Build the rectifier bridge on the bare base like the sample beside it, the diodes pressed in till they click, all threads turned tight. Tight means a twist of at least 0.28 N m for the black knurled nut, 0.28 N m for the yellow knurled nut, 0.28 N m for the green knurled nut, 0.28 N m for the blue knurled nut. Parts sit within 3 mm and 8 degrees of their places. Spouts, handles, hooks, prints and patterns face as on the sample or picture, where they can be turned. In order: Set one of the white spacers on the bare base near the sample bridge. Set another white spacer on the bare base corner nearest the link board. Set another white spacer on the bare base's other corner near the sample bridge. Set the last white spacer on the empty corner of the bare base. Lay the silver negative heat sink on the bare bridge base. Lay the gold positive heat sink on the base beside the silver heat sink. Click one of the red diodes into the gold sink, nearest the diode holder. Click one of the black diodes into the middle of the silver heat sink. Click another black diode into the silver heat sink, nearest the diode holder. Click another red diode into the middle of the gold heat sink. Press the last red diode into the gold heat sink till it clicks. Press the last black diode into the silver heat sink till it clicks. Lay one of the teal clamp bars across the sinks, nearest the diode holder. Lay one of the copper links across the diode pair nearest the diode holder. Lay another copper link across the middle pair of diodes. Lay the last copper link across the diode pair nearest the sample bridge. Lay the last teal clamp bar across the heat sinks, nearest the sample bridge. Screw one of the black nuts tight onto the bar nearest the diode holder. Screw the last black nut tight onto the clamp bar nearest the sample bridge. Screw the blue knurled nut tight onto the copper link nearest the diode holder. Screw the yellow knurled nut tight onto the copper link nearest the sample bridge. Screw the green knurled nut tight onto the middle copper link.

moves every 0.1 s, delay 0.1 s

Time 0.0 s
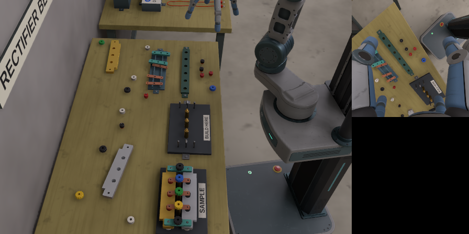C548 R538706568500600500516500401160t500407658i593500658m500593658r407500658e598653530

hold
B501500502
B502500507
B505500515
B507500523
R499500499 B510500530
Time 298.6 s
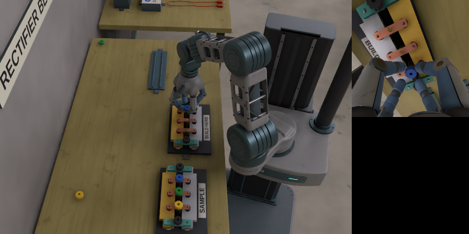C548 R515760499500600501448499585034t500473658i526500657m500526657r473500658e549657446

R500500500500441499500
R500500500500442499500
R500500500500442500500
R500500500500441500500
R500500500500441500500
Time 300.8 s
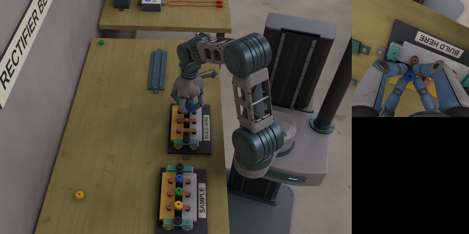C548 R515762499500600500458500409023t500479658i520500658m500521658r478500658e549659448

R500500500500523500500t500511495
R500500500500538500500r515500492
R500500500500550500500t500509496i488500494m500488494r514500493
R500500500500555500500i486500493m500486493r515500493
R500500500500556500500t500510496
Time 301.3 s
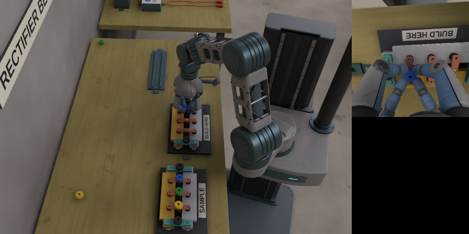C548 R515763499500600500412500452021t500480657i520500657m500520657r479500657e548659447

R500500500500557500500
R500500500500557501500
R500500500500556501500
R500500500500556500500
R500500500499556500500
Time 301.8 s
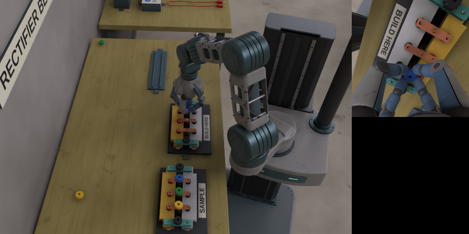C548 R515763499500600501415499553021t500480657i520500657m500520657r479500657e548658447

R501500500500556501500
R501500500500556500500
R501500500500557500500
R501500500500557500500
R501500500500556501500
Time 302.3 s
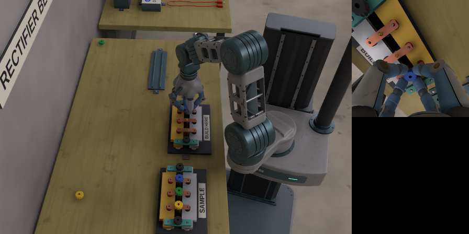C548 R515763499501600501504499600021t500480657i520500657m500520657r480500657e547657448

R501500500500556501500
R501500500500556500500
R501500499500557500500
R501500499500557500500
R501500499500556500500
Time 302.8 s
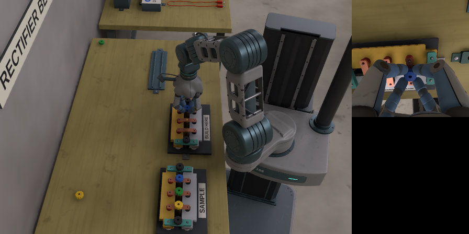C548 R515763499501600501589499546021t500480657i520500657m500520657r480500657e546657448

R501500499500556500500
R501500499500556500500
R500500499500554500500
R500500499500544500500
R500500499500531500500
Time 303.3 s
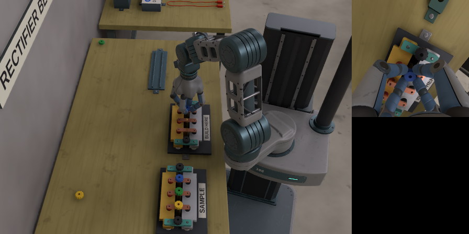C548 R515763499501600500586499449021t500480657i520500657m500520657r480500657e546656448

R500500499500517500500
hold
hold
hold
Rt500505498i493500497m500493497r508500497
R500498499500498500500t500499500i499500500m500499500r499500500
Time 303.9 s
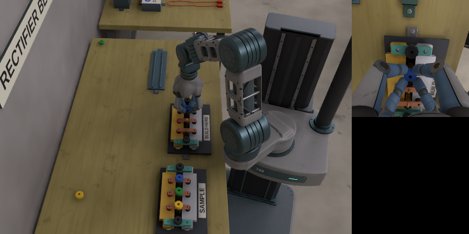C548 R515763499501600500573500431021t500480657i520500657m500520657r480500657e546656448

R500495499500491500500t500498500i502500500m500502500r498500500
R500493500500482500500t500496500i504500500m500504500r496500500
R500493500500468500500t500497499i504500499m500504499r496500499
R500495500500455500500t500497500m500503500r497500500
R500498500500447500500t500498500i502500500m500502500r498500500
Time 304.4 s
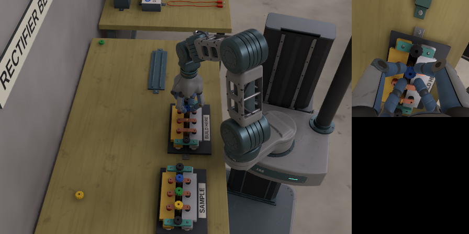C548 R515760498501600500593500462030t500475657i524500657m500524657r475500657e547656447

R500500500500443500500
R500500501500441500500
R500500501500441500500i501500500m500501500e503503500
R500500500500441500500
R501500499500441500500
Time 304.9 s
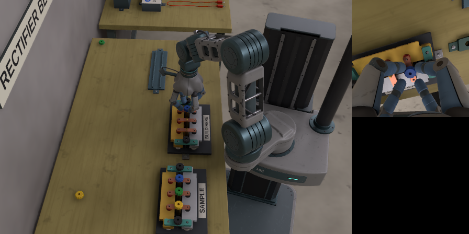C548 R515760499500600500577500563033t500474657i526500657m500526657r474500657e548657447

R500500500500441499500
R500500500500441499500
R500500500500441500500
R500500500500441500500
R500500500500442500500
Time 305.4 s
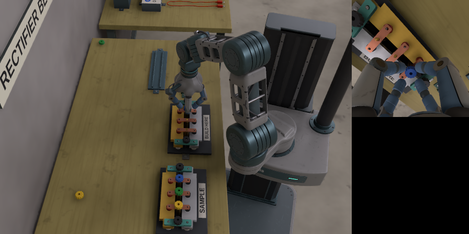C548 R515760499500600500478500598033t500474657i526500657m500526657r474500657e548657446

R500500500500442500500
R500500500500441500500
R500500500500441500500
R500500500500441500500
R500500500500441500500
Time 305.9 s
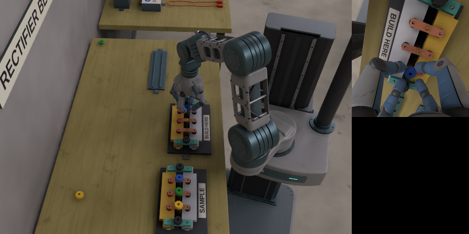C548 R515760499499600500403499525033t500474657i526500657m500526657r474500657e549658447

R500500500501441500500
R500500500501442500500
R500501500500445499500
R500503500500449499500e502505502
R500505500500461500500
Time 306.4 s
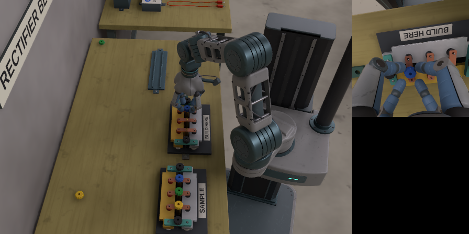C548 R515761499500600500431500428033t500474657i526500657m500526657r474500657e550659447

R501505499500475500500
R499504500501488500500
hold
R501500500500500500500
hold
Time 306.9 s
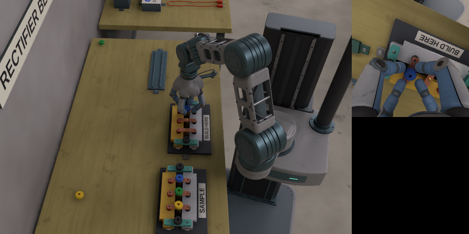C548 R515762498500600500458500409033t500474657i526500657m500526657r474500657e550660448

Rt500505500i496500500m500496500r505500500
hold
R500501500t500505500i496500500m500496500r505500500
Rt500505500i496500500m500496500r505500500
Rt500501500i496500500m500496500r499500500
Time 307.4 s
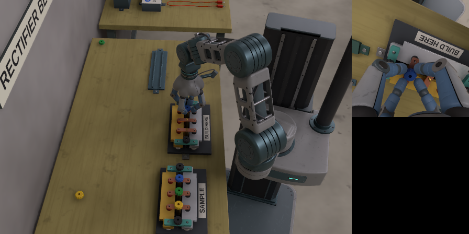C548 R515763499500600500458500409025t500479658i522500657m500522657r478500658e550660448

Rt500499500i496500500m500501500r499500500
R500501500500502500500t500504499i497500499m500497499r505500498
R500501500500511500500t500508497i493500496m500491496r512500495
R500500500500523500500t500510496i490500495m500488495r514500494
R500500500500538500500t500508496m500489495r512500495
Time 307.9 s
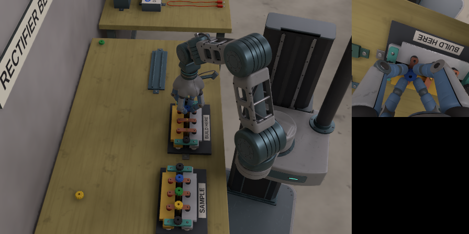C548 R515763499500600500443500418021t500481658i520500657m500521657r480500657e550660448

R500500500500550500500t500508496i489500495m500488494r513500494
R500500500500555500500t500509496i488500494m500487494r514500494
R500500500500556500500t500510495i486500493m500485493r516500493
R500500500500556501500r515500493
R500500500500556501500
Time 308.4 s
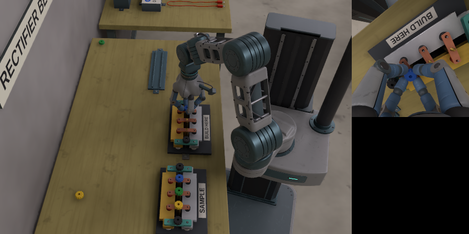C548 R515763499500600500400500503021t500481657i520500657m500521657r480500657e549658448

R500500500500556500500
R500500500500557500500
R500500500500557500500
R500500501499556501500
R500500501500556501500
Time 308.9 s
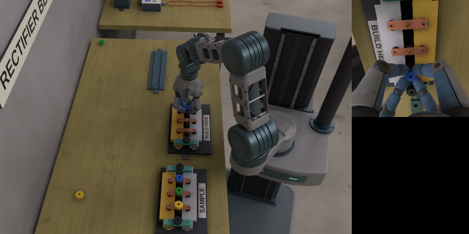C548 R515763499500600501453500588021t500481657i520500657m500521657r480500657e548658448

R500500501500556500500
R501500501500556500500
R501500501500557500500
R501500500500557500500
R501500500500556501500
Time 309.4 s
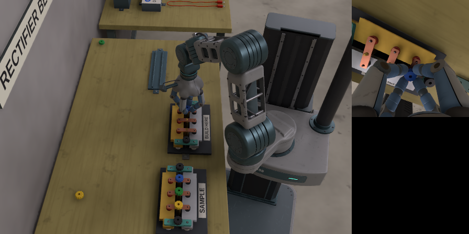C548 R515763499501600500554499584021t500481657i520500657m500520657r480500657e547657448

R501500500500556501500
R501500500500557500500
R501500500500557500500
R501500500500556500500
R501500500500556500500
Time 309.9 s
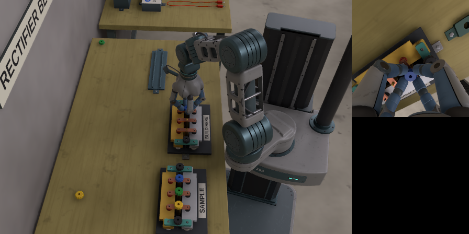C548 R515763499500600500600500495021t500481657i520500657m500520657r480500657e546656448

R501500500500554500500
R501500500500544500500
R501500500500531500500
R501500500500517500500
hold
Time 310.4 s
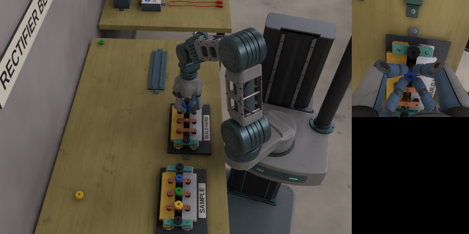C548 R515763499500600500573500432021t500481657i520500657m500520657r480500657e546656449

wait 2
Rt500505498i493500497m500493497r508500497
R501498500500499500500t500499500i499500500m500499500r499500500
R501495500500492500500t500498500i502500500m500502500r498500500
R501492500500483500500t500496500i504500500m500504500r496500500
R500492500500469500500t500496499i505500499m500505499r496500499
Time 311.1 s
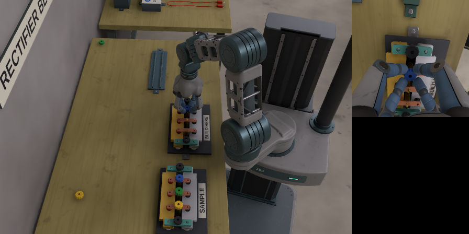C548 R515762499500600500578500438025t500478658i521500657m500522657r477500658e547656448

R500496500500457500500t500496500i503500500m500503500
R500499500500449500500i502500500
R500500499500445500500m500501500r499500500
R500500499500444500500i501500500m500501500
R500500500500444500500e503504499
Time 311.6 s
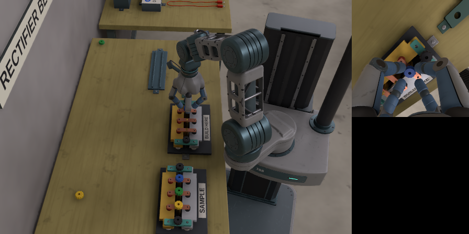C548 R515760499500600500598500520033t500474657i525500657m500526657r474500657e547656447

R500500500500444500500
R500500500500444500500
R499500501501445500500
R500500500501444500500
R501499499500444500500
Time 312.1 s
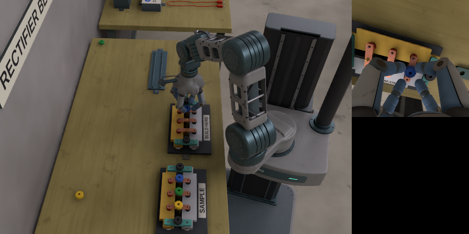C548 R515760499500600501532499595033t500474657i526500657m500526657r474500657e548657446

R500500500500444499500
R499500501500444499500
R500500500500444500500
R500500500500444500500
R500500500500444500500
